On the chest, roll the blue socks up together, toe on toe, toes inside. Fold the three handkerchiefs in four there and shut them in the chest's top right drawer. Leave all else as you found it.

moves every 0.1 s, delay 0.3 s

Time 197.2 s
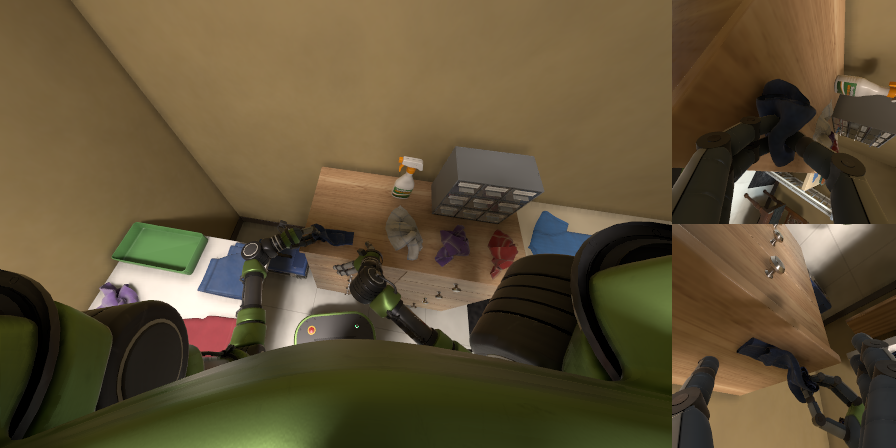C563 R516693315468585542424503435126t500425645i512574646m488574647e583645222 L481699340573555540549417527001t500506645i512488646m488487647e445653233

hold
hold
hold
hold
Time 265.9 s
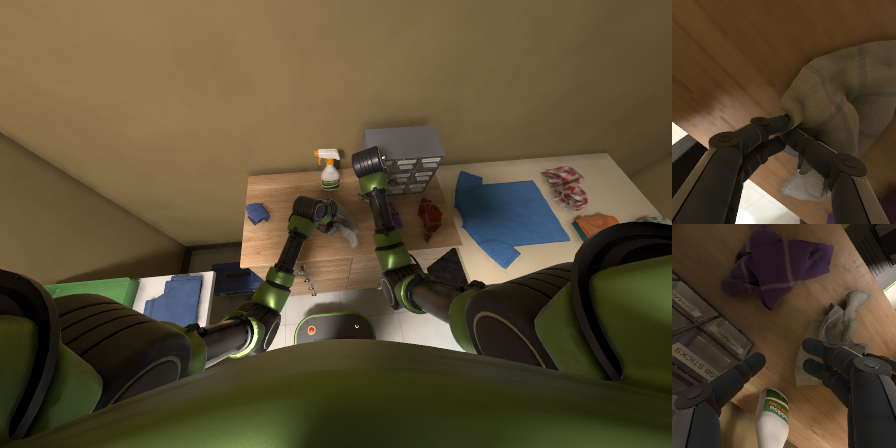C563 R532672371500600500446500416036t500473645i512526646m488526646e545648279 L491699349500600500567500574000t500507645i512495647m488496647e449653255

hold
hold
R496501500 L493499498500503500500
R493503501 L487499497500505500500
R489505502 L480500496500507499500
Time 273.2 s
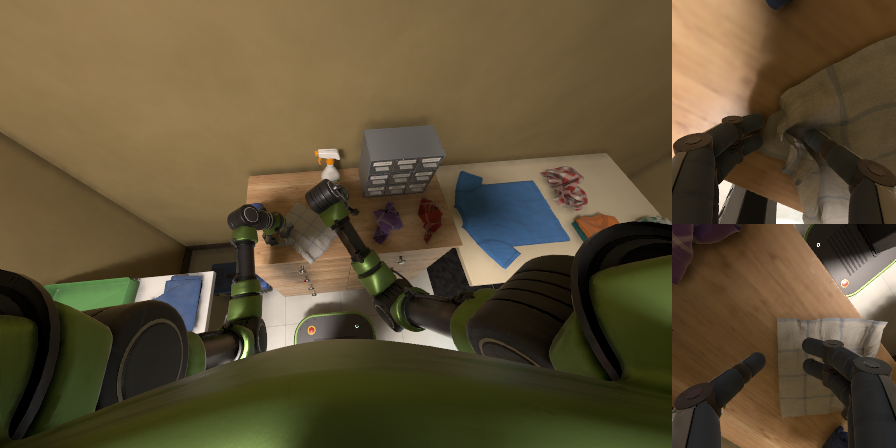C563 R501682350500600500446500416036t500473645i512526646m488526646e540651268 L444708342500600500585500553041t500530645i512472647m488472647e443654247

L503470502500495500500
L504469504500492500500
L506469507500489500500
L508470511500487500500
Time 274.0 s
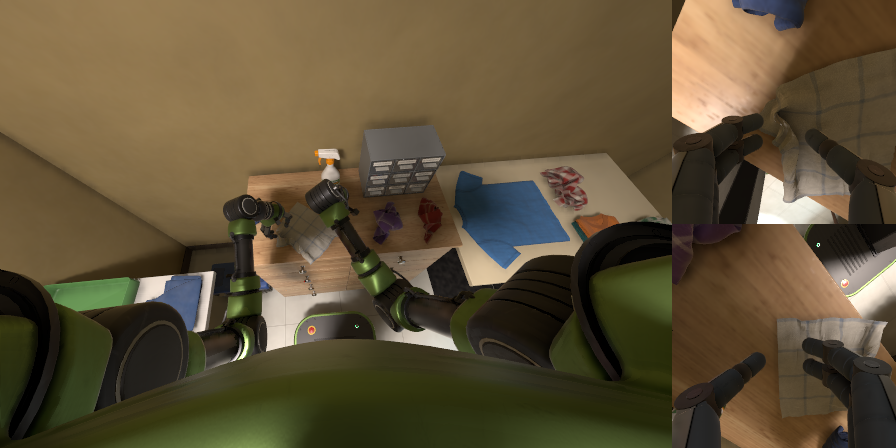C563 R501682350500600500446500416036t500473645i512526646m488526646e540651268 L446693345500600500577500564041t500530645i512472647m488472647e443654249

L513480522501488500500
L510487516
L506492509500495500500
hold
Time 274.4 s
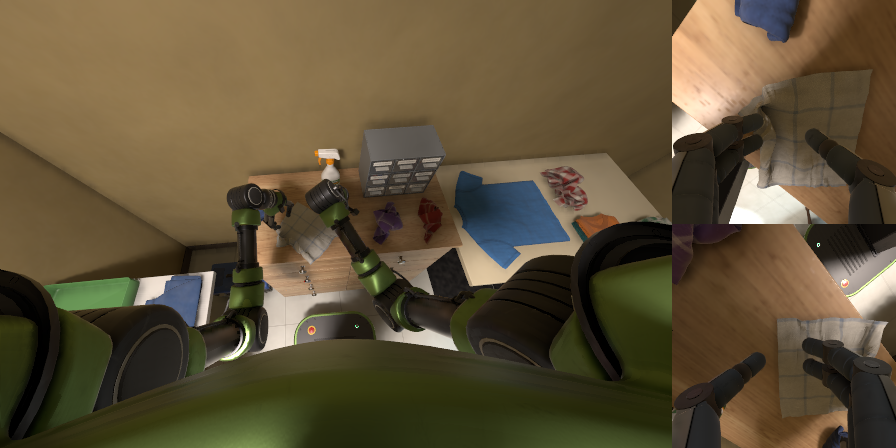C563 R501682350500600500446500416036t500473645i512526646m488526646e540651268 L450685351500600500566500575041t500530645i512472647m488472647e443653254

hold
hold
hold
L498505494500497500500t500506500i500494500m500494500
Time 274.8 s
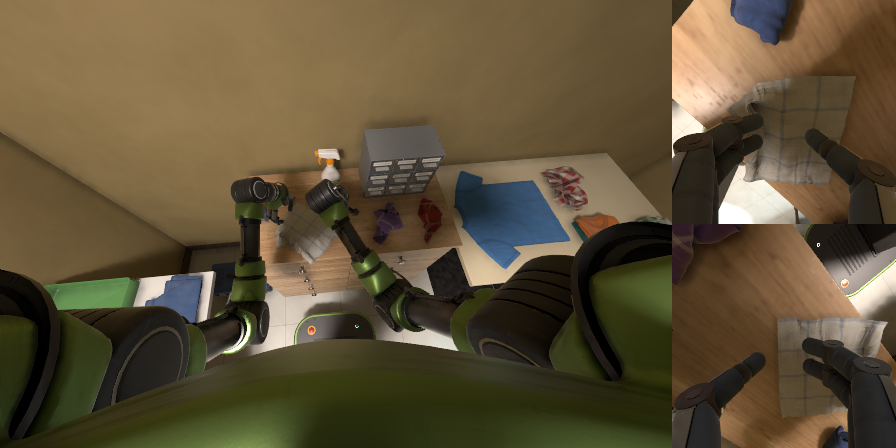C563 R501682350500600500446500416036t500473645i512526646m488526646e540651268 L451683355500600500561500579041t500530645i512472647m488472647e443652258

L496511489500494500500
L494517484500491500500
L494521482501490501500i500498500
L494523482501489500500
L494525483500488500500
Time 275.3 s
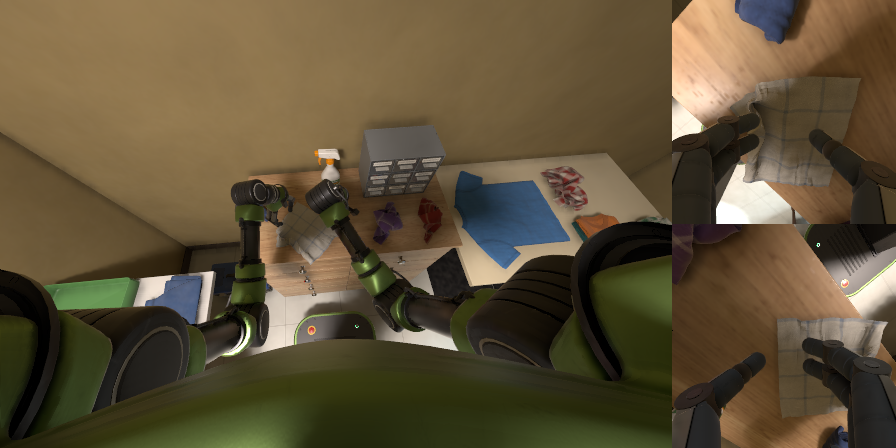C563 R501682350500600500446500416036t500473645i512526646m488526646e540651268 L451685353501600500559500581050t500534645i512467647m488467647e443653256

L495526485500488500500
L496527487500488501500
L497528489500491501500
L497528491500494500500
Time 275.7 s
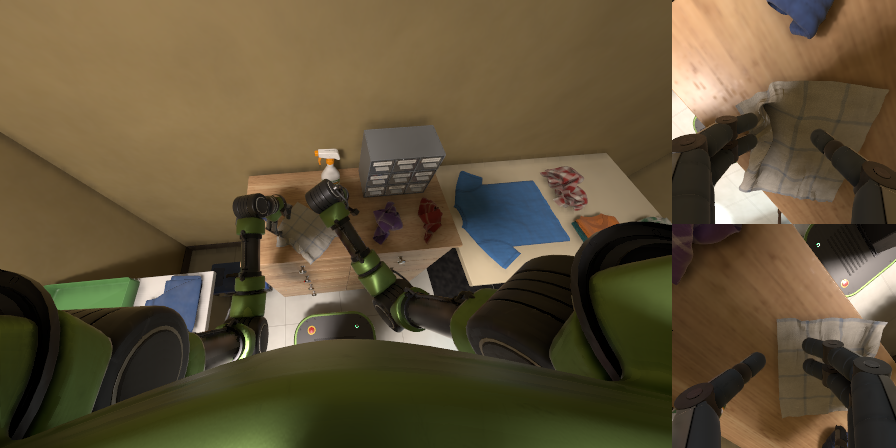C563 R501682350500600500446500416036t500473645i512526646m488526646e540651268 L449692348501600500548500588052t500535645i512466646m488466647e443654249

L498526494
L499524495
L500517497
hold
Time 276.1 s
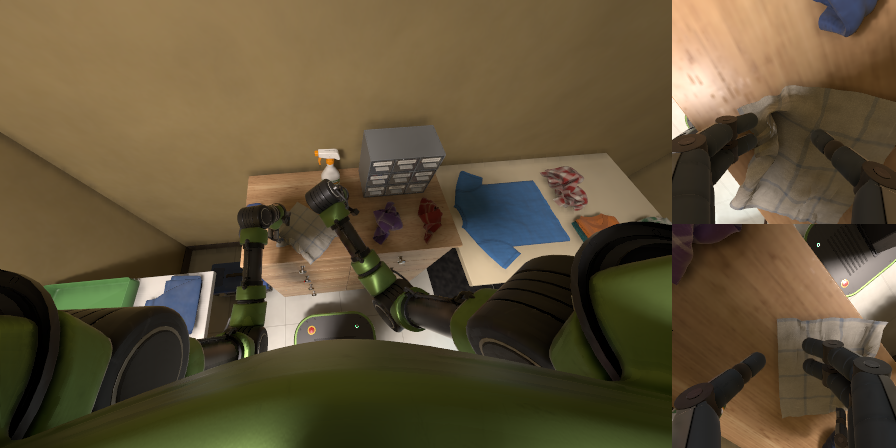C563 R501682350500600500446500416036t500473645i512526646m488526646e540651268 L447701345500600500540500592052t500535645i512466646m488466647e444654243

hold
hold
hold
hold
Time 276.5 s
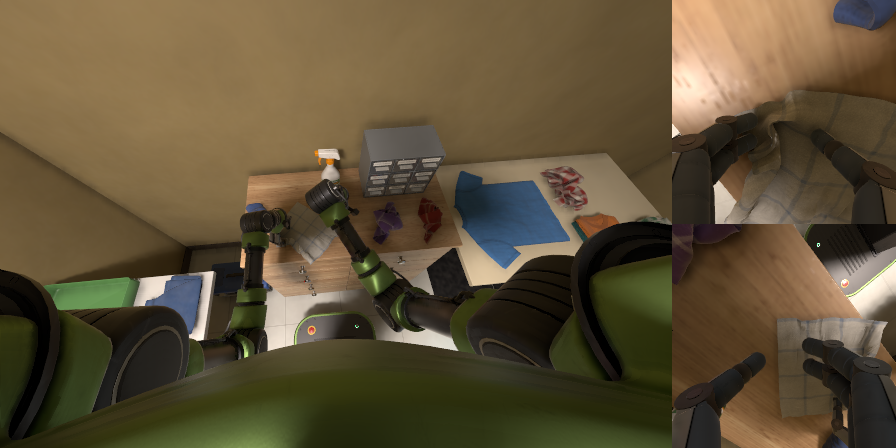C563 R501682350500600500446500416036t500473645i512526646m488526646e540651268 L447707344501600500539500592052t500535645i512466646m488466647e444654242

hold
hold
L500500499
L500501499
hold
L500501499
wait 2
L501500499
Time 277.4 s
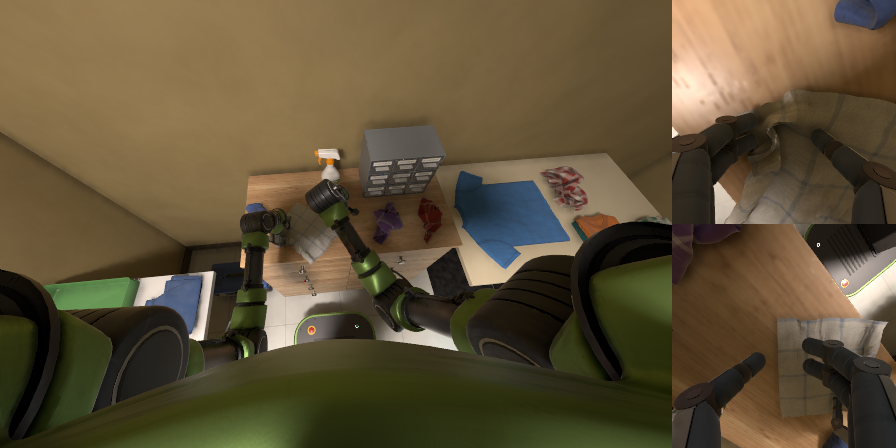C563 R501682350500600500446500416036t500473645i512526646m488526646e540651268 L447707344500600500539500592052t500535645i512466646m488466647e444654242

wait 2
Lt500508500i500491500m500491500
L500500499t500517500i500483500m500483500
L500501499t500521500i500478500m500479500
Li500484500
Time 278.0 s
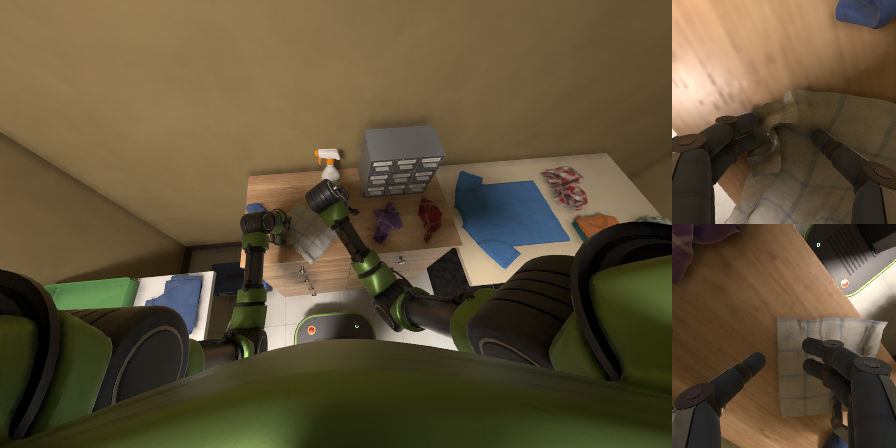C563 R501682350500600500446500416036t500473645i512526646m488526646e540651268 L447707344500600500539500592053t500536645i512466646m488466647e444654241

L501502499
hold
L501502499
Lm500499500
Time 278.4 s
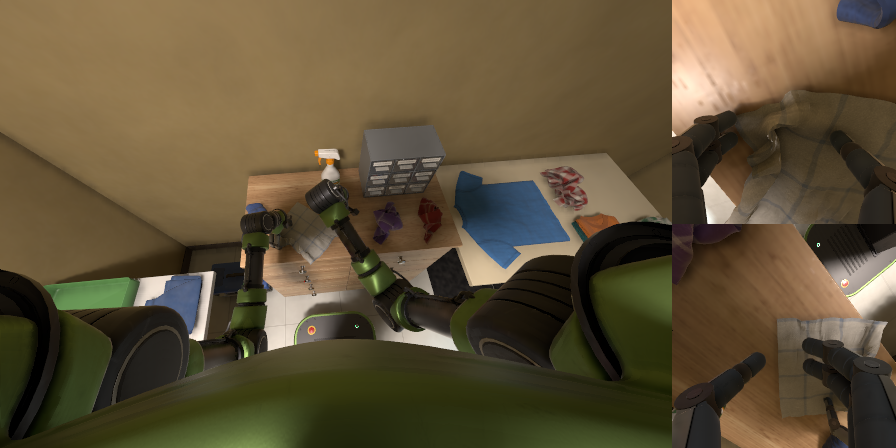C563 R501682350500600500446500416036t500473645i512526646m488526646e540651268 L447708344500600500539500592092t500555646i512446647m488446647e444654241

L500502499
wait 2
L501494500m500499500
L502487502501500500500
L503479505501503500500
L504476508501507500500
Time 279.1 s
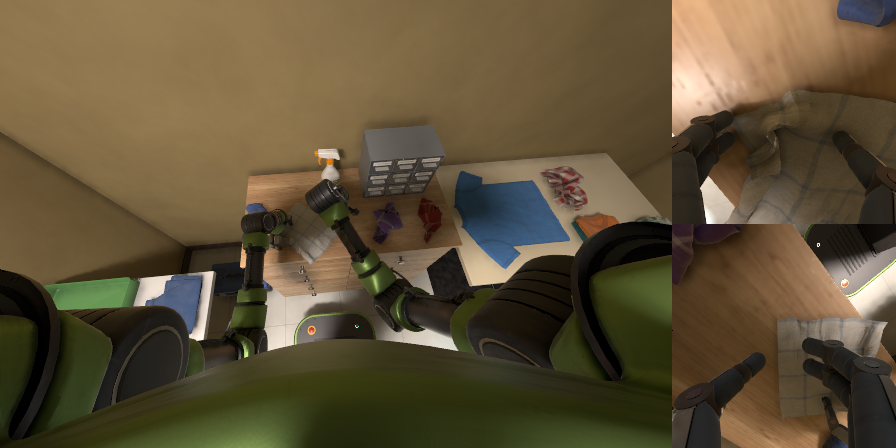C563 R501682350500600500446500416036t500473645i512526646m488526646e540651268 L447708344500600500539500592097t500558645i512443647m488444647e444654242

L505475513501510500500
L505477517500512500500
L505479521500512500500
L504483521500511500500
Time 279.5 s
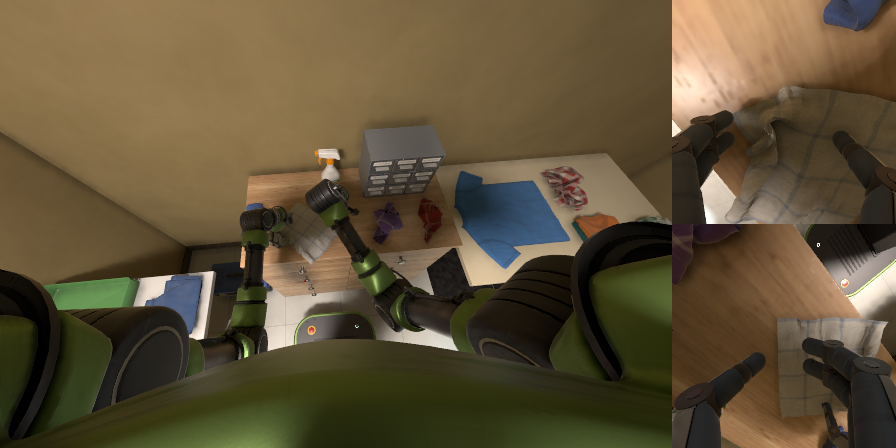C563 R501682350500600500446500416036t500473645i512526646m488526646e540651268 L448704345500600500541500591098t500558645i512443647m488443647e444654243

L503488516
L502493509500504500500
hold
hold
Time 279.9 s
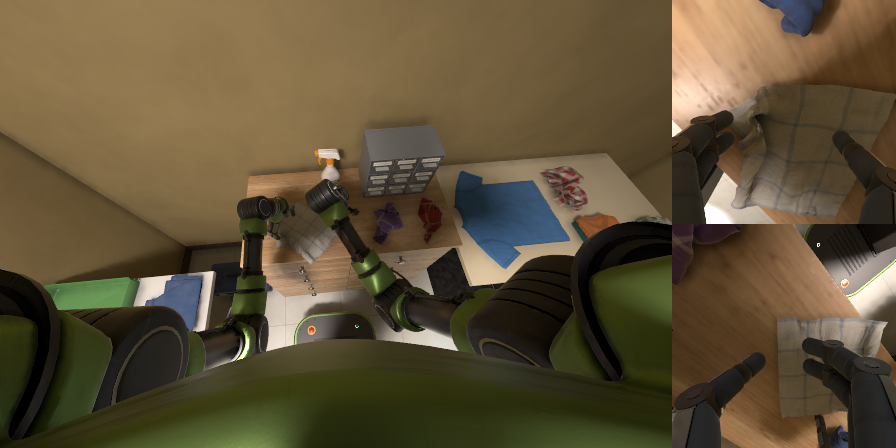C563 R501682350500600500446500416036t500473645i512526646m488526646e540651268 L449697351500600500553500585098t500558645i512443647m488443647e443653251

hold
hold
R495503494t500495500i500505500m500505500
R489507490500501500500t500493500i500507500m500507500
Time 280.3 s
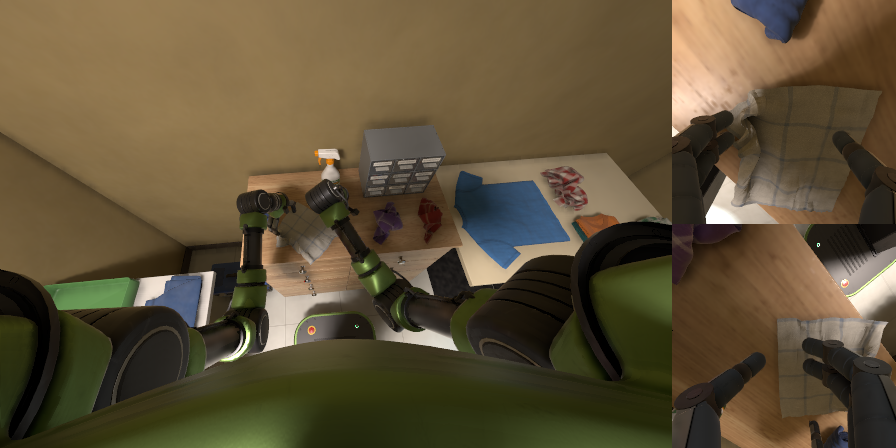C563 R501682350500600500446500416036t500473645i512526646m488526646e540651268 L450695354500600500556500583098t500558645i512443647m488443647e443653253

R484511484
R481513482
R480514480500501500500
R479515479
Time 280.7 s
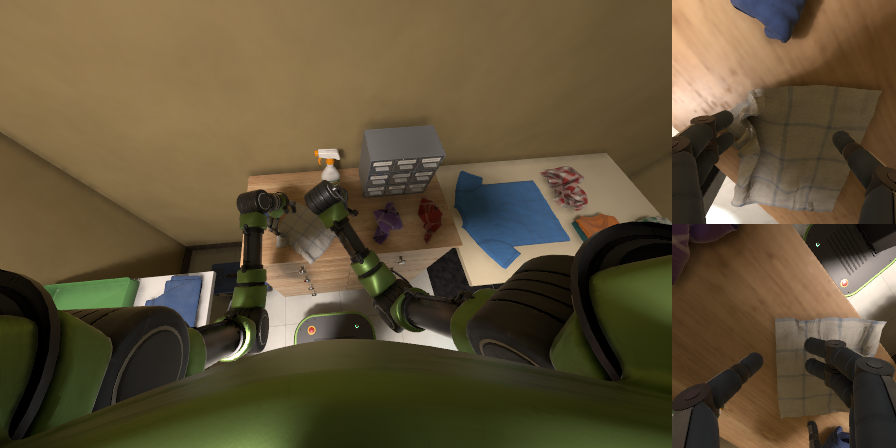C563 R500682349500600500446500416043t500469645i512530646m488529646e540651267 L450696354500600500556500583098t500558645i512443647m488443647e443653253

R478515479500502500500
R478516478
R478516479500502500500
R479515479
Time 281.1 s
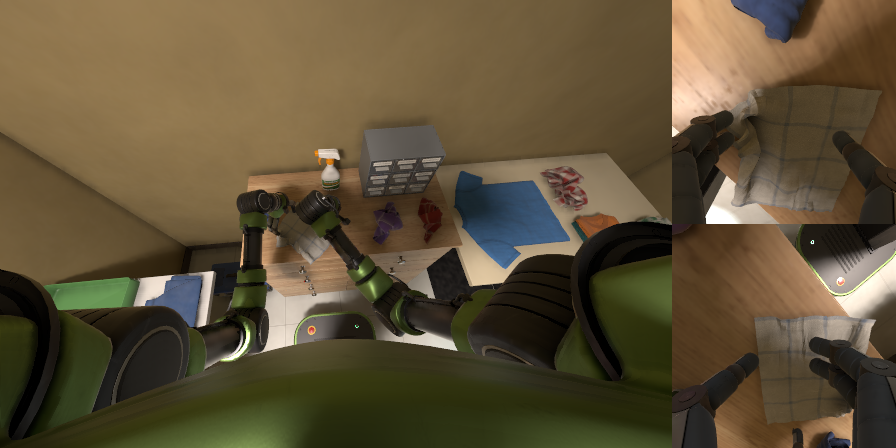C563 R494687343500600500445500417049t500466645i512533646m488533646e539651266 L450695354500600500556500583098t500558645i512443647m488443647e443653254

R480514481
R483511483500501501500
R488508488
hold
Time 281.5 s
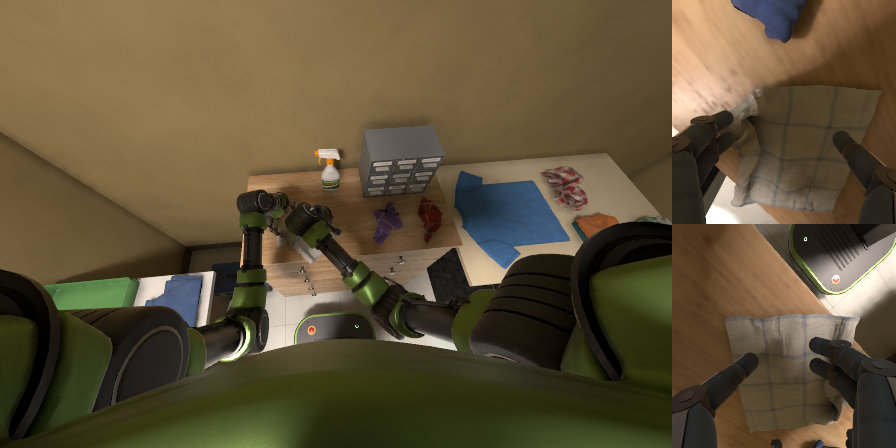C563 R486692337501600500443500418049t500466645i512533646m488533646e538651264 L450696354500600500556500583098t500558645i512443647m488443647e443653254

hold
hold
hold
R501504499 L499501490503498498500t500496500i500504500m500504500
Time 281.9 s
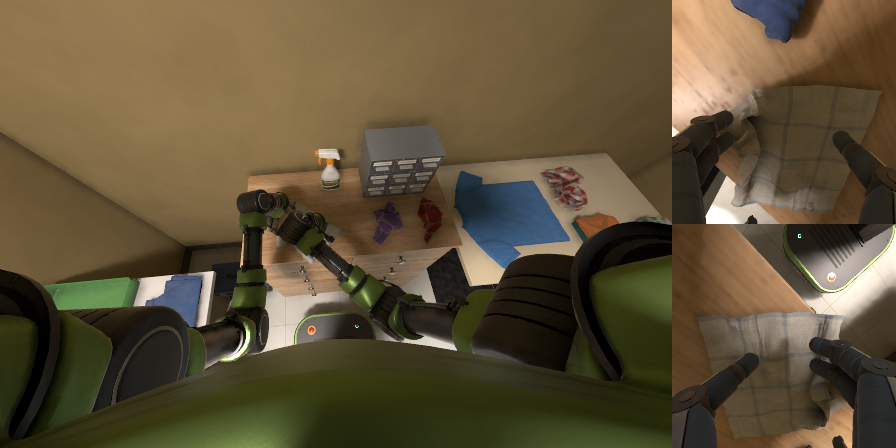C563 R482695333500600500442500418049t500466645i512533646m488533646e537651263 L450696354500600500556500583098t500558645i512443647m488443647e443653254

R502509498 L497503482507496496500t500488500i500512500m500512500
R502514498 L496506475510493494500t500488500
R502516497 L496508475512492494500t500488500i500512500m500512500
R502518498 L496512478510493495500t500488500i500512500m500512500
R502519499 L497516484507495496500t500489500i500512500m500512500
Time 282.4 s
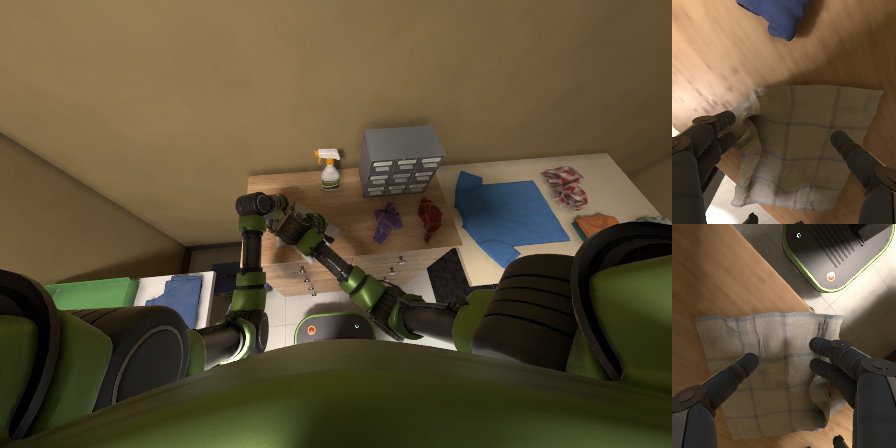C563 R482696332500600500442500418049t500466645i512533646m488533646e537651263 L449696352502600503554497584089t500553645i512447647m488447647e443653250

R501519500 L497520490504497498500t500497500i500502500m500502500
R501518500 L498522494t500490498i500508499m500508499
R500513499 L499517496t500497500i500502500m500502500
Lt500490498i500509499m500509499
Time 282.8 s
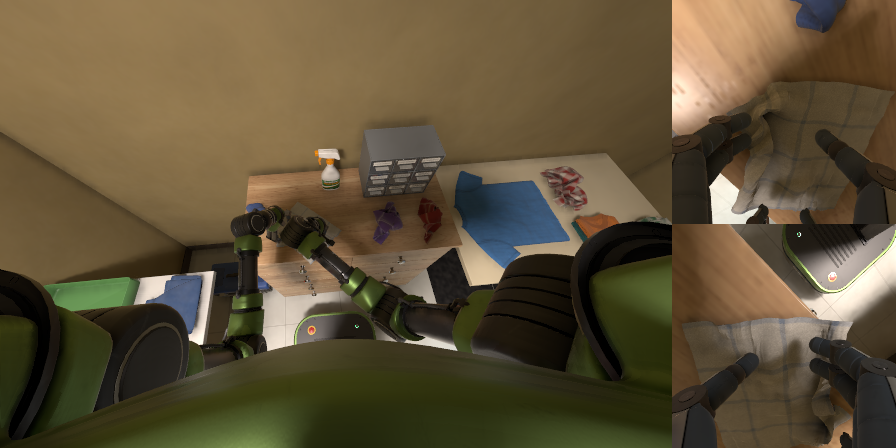C563 R482702333500600500442500418049t500466645i512533646m488533646e538652263 L448699346507599514547484587059t500538646i512462647m488462647e444654237

Lt500502501i500501500m500501500
hold
hold
hold
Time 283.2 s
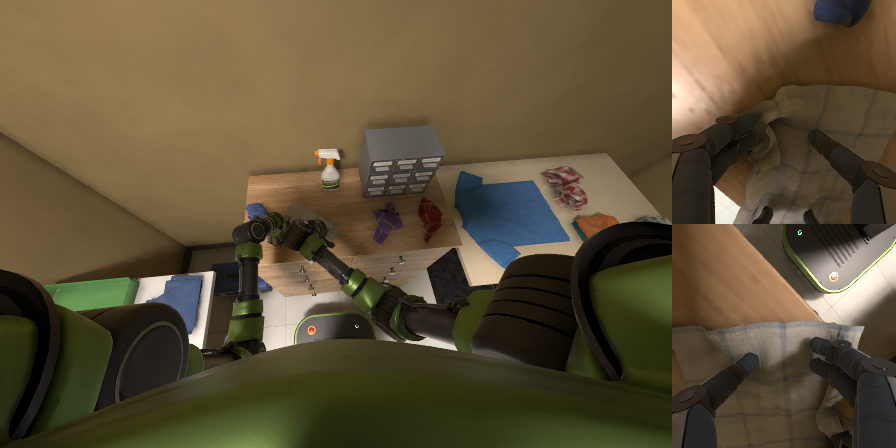C563 R482707332500600500442500418049t500466645i512533646m488533646e538652262 L447705344508598516546482587049t500532645i512466646m488466646e445654234

hold
hold
L501499499
L502499499
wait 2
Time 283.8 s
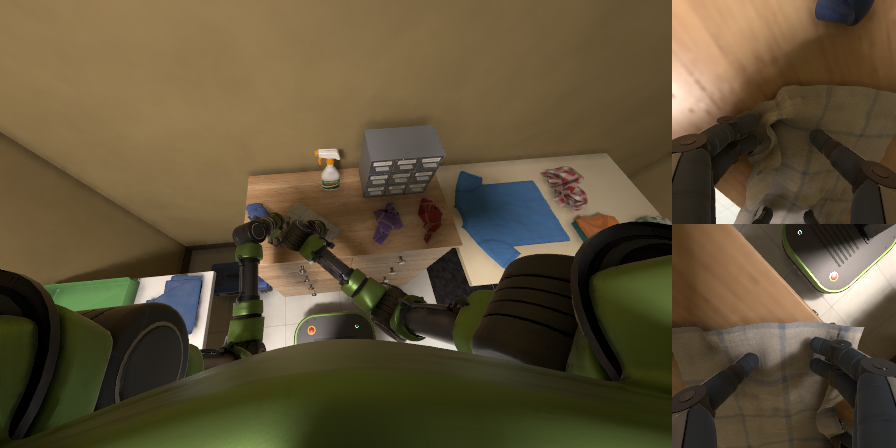C563 R482707332500600500442500418049t500466645i512533646m488533646e538652262 L447705344508598516546482587049t500534646i512468646m488468646e445654234

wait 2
R501500500
R501501500 L501501500
R501502499 L501502500
R501502499 L501502500
R501502499 L501502500
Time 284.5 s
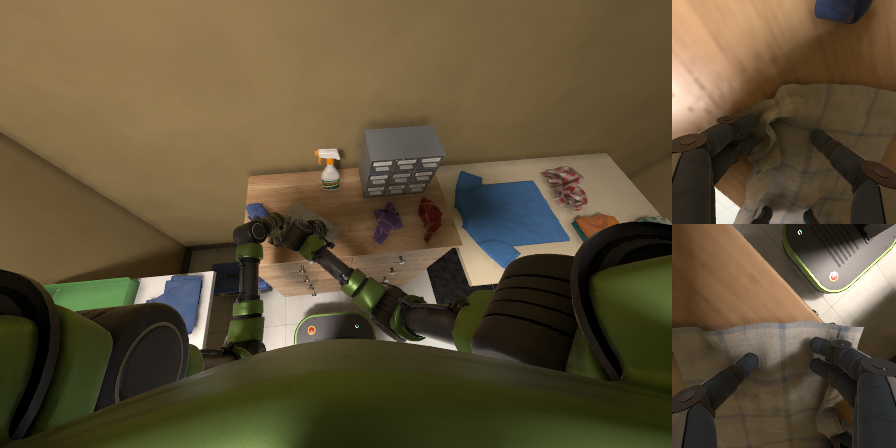C563 R482707332500600500442500418049t500466645i512533646m488533646e538652262 L448705344508598516546482587049t500534646i512468646m488468646e445654234

R501502499 L500502499
hold
L500501499
hold
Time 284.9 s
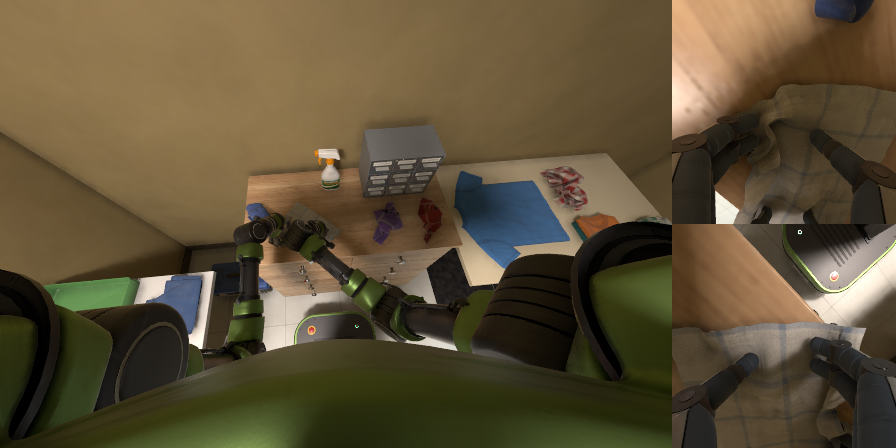C563 R482708332500600500442500418049t500466645i512533646m488533646e538652262 L448706344508598516546482587049t500534646i512468646m488468646e444654234

hold
Lm500499501
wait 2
Lm500498500
hold
R500501499m500501501 L501501499
hold
R500502499i500500501 L501502499
Lm500498501
Li500499501
Ri500501500m500502500 Lm500497501
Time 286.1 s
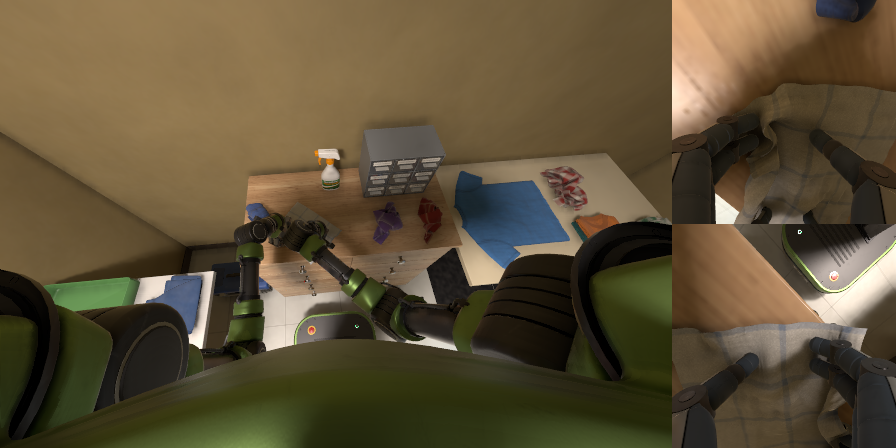C563 R482708332500600500442500418049t500466645i512533646m488532647e538652263 L448707345508598516546483587049t500534646i512468646m488468646e444654235

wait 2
R501501499
Ri500501501m500502501 L499501497i500498501m500497501
L497501495
Rm500502501 L495502493i500498500
L493502491
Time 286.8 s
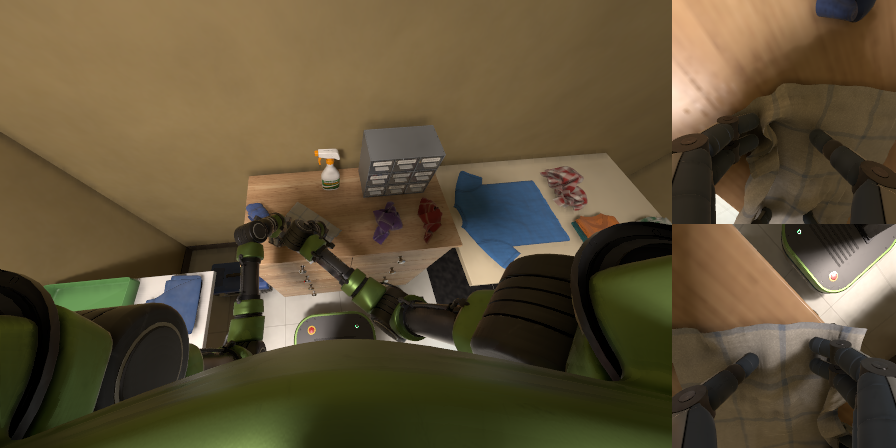C563 R482708333500600499442499418049t500466645i512533646m488532646e538652263 L448707345508599515546483587049t500534646i512468647m488468646e444654235

Ri500501500m500502500 L492502490i500497500m500496501
L492502490
L492503490
L492503490m500495501
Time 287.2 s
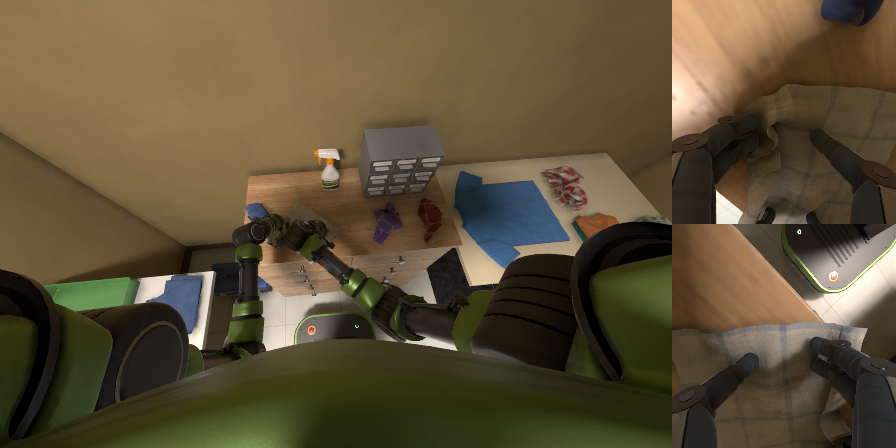C563 R482708333500600499442499418050t500466645i512533647m488533647e538652263 L447707344508598516546483587049t500534646i512468647m488468647e445654234

L492503490
L492503490i500497501m500494501
L493503490
L494503491m500493501
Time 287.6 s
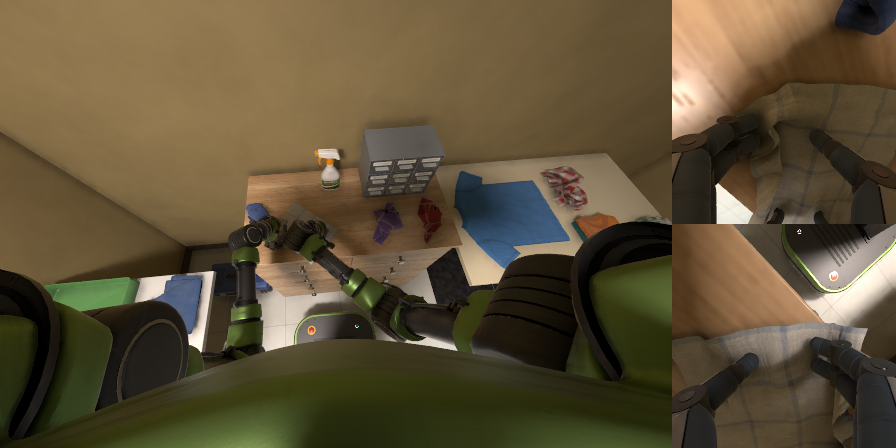C563 R482708333500600500442499418050t500466645i512533647m488534647e538652263 L444707341508598516546482587049t500534646i512467646m488469647e445653232

L496503493
Li500496501
Rm500501501 Lm500493501
hold
